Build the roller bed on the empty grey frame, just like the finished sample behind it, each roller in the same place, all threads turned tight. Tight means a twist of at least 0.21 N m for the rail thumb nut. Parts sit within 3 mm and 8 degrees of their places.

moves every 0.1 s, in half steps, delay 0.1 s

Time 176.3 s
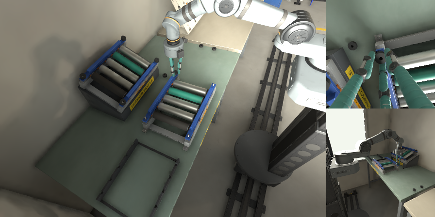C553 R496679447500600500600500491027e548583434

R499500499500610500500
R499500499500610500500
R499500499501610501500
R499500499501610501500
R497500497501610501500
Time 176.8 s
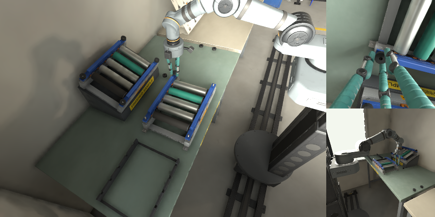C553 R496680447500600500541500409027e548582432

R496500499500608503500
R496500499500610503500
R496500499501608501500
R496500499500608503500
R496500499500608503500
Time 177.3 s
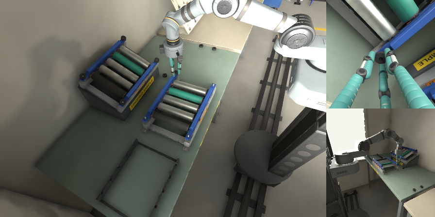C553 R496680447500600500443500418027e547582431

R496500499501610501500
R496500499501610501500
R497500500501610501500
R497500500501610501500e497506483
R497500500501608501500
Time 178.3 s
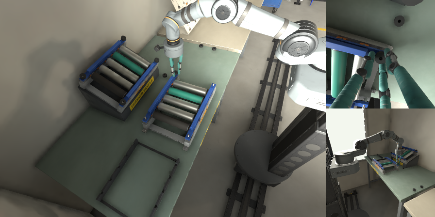C553 R496680447500600500457500590027e546585426

R499500501501610501500
R499500501500604500500
R497500500500564500500
hold
R499500499501502501500
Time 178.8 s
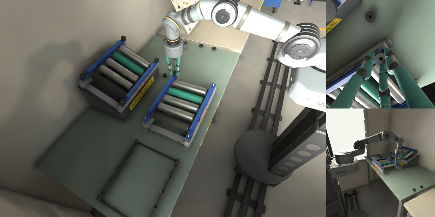C553 R496680447500600500535500594027e546587424

hold
R500500500500500500500
hold
hold
R499500499500498500510
R499500499500488500507
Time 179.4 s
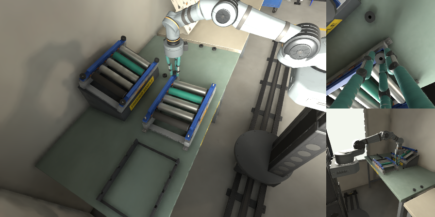C553 R496680447500600500536500593027e546587424

R500500500500450500500
R501500501500412500500
R499500501500394500500
R499500501500390500500
R500500500500390500500
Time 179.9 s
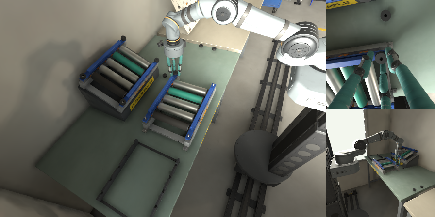C553 R495680447499600500480500598034e546585425

R500500500500390500500
R500500500499392499500
R500500500500392500500
R500500500500390500500
R501500499500390500500
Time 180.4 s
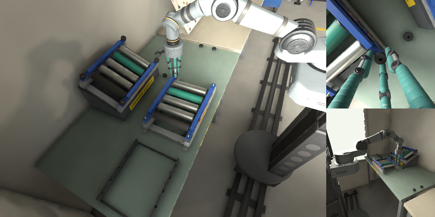C553 R495680447499600500405499532034e546583427

R501500501500392500500
R500500503499392499500
R500500500499392499500
R500500500500392500500
R500500500500390500500
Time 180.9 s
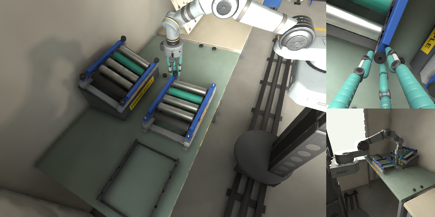C553 R496680447500600500424500435034e547582430

R500500500500390500500
R500500500499392499500
R500500500499392499500
R500500500500392500500
R500500500500390500500
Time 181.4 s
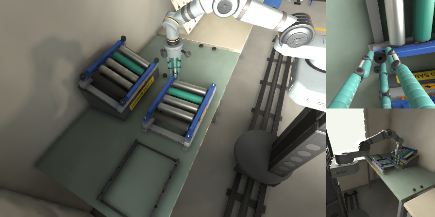C553 R495680447500600500519500402034e547582432

R500500500500390500500
R500500500500390500500
R500500500501390499500
R500500500501392499500
R500500500499392499500
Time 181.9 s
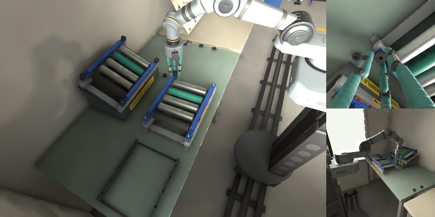C553 R495680447500600500594501466034e548582433

R500500500499398499486
R500500500500436500500
R500500500500488500500
R499500499500546500500
R499500499501590501500
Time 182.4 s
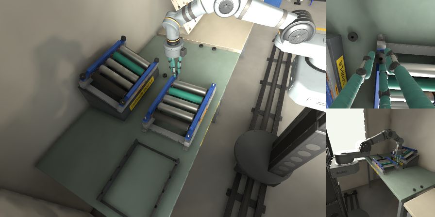C553 R496680447500600500595500532028e548583434

R499500499501608501492
R499500499500610500500
R499500499499610501500
R497500497500610503500
R497500497500610500500
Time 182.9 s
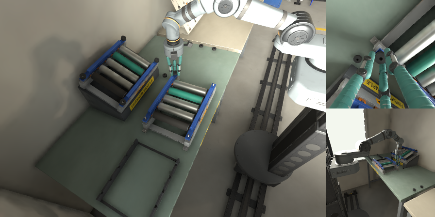C553 R496680447500600500581500441027e548582433

R496500499500610500500
R496500499500610503500
R496500499500610503500
R496500499501610501500
R496500499501608501500
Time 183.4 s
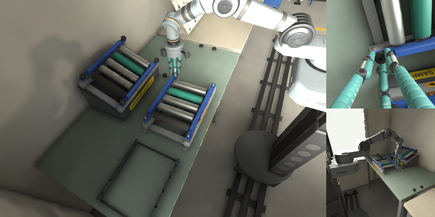C553 R496680447500600500489500401027e547582431

R496500499501608501500
R496500499501610501500
R497500500501610501500
R497500500501610501500
R497500500501610501500
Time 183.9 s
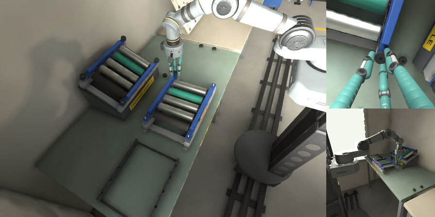C553 R496680447500600500409500459027e546582429

R497500500501612501500
R497500500501612501500
R497500500501610501500
R497500500503608500500
R497500500503610500500e499512482
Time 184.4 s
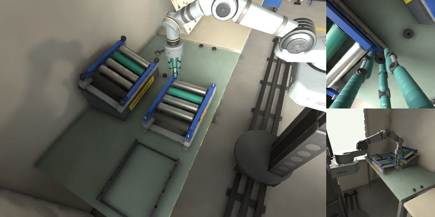C553 R496680447500600499419500558027e546583428

R499500501503610500500
R499500501503610500500
R499500501501610501500
R499500499501602501500
R499500499500564500500
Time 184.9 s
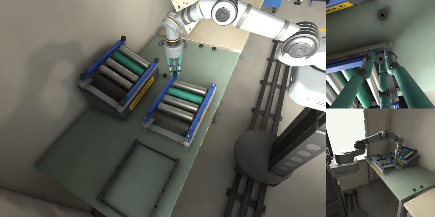C553 R496680447500600500509500600027e546586424

R499500499500524500500
hold
hold
R499500499500496500510
R499500499500488500507
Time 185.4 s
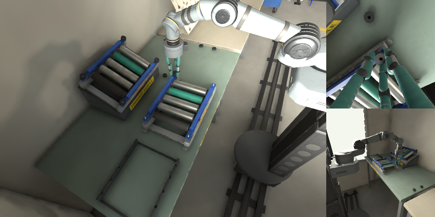C553 R496680447500600500537500593027e546587424

R500500500500450500500
R501500501500410500500
R501500501500394500500
R501500501500392500500
R500500500500390500500
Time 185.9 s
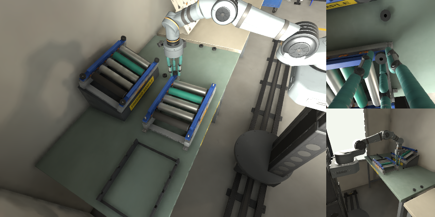C553 R496680447500600500481500598034e546585425

R500500500500388500500
R500500500500390500500
R500500500499390499500
R500500500499390499500
R499500501500392500500
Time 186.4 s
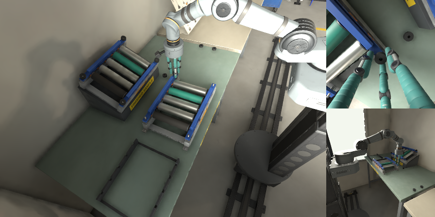C553 R496680447500600500405500532034e546583427

R500500500500392500500
R500500500500390500500
R500500500499390499500
R500500500499390499500
R500500500500390500500
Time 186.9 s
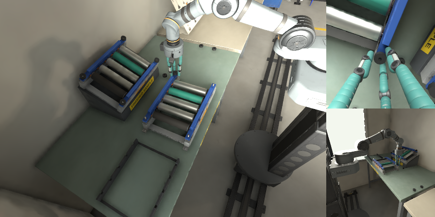C553 R495680447500600500424500435034e546582430

R500500500500390500500
R500500500500390500500
R501500501499390499500
R500500500499390499500
R500500500500392500500
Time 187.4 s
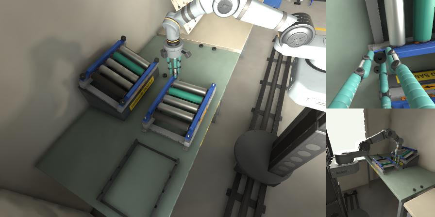C553 R496680447500600500518500402034e547582432

R500500500500392500500
R500500500501390499500
R500500500501390499500
R500500500499392499500
R500500500499390499500
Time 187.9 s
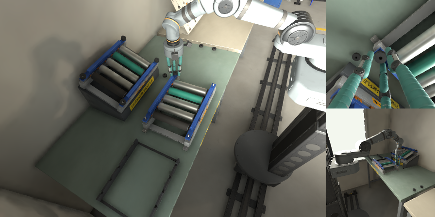C553 R495680447500600501594501466034e548582433

R501500501500398500487
R500500500500438500500
R500500500500490500500
R499500499500546500500
R499500499500588500500
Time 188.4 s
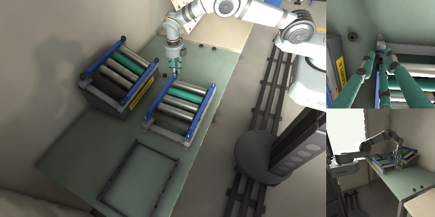C553 R496680447500600500595500531028e548583434

R499500499500606500492
R499500499501612501500
R497500500501610501500
R496500499501610501500
R496500499501610501500
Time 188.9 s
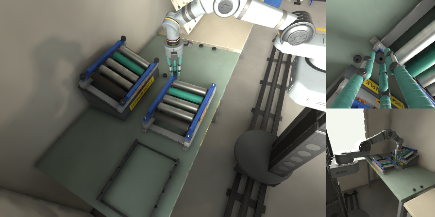C553 R496680447500600500581500441027e548583433

R496500499501610501500
R496500499500610503500
R497500500501610501500
R497500500501610501500
R497500500501610501500
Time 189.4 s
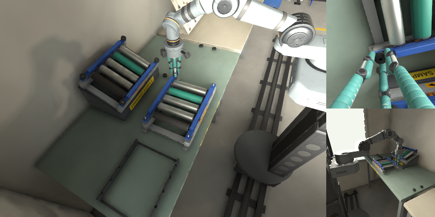C553 R496680447500600500490500401027e547582431

R497500500501610501500
R497500500501610501500
R497500500501610501500
R497500500501608501500
R497500500501608501500
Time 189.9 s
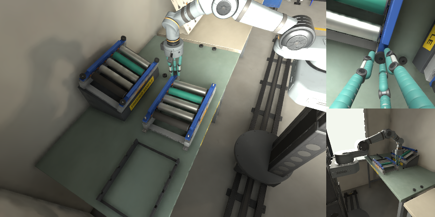C553 R496680447500600499409500459027e546582430

R497500500501610501500
R497500500503610500500
R497500500503610500500
R497500500501608501500
R497500500501610501500
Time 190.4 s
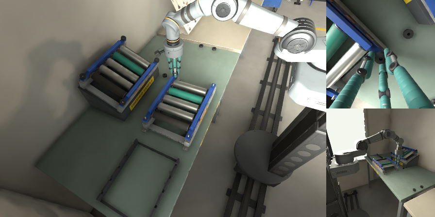C553 R496680447500600500419500558027e546583427

R497500500501610501500e500514483
R499500499501610501500
R499500499503610500500
R499500499500602500500
R499500499500564500500
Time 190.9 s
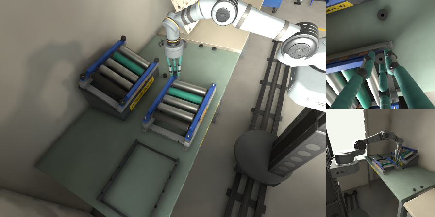C553 R496680447500600500509500600027e546586424

R499500499500524500500
hold
hold
R499500499500496500510
R499500499500488500507
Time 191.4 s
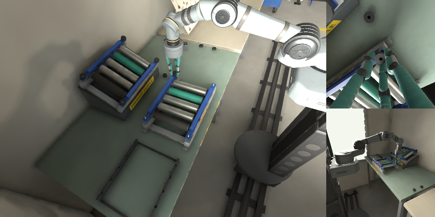C553 R496680447500600500537500593027e546587424

R499500499500450500500
R500502500500410500500
R501502501500394500500
R501500501500392500500
R500498500500390500500
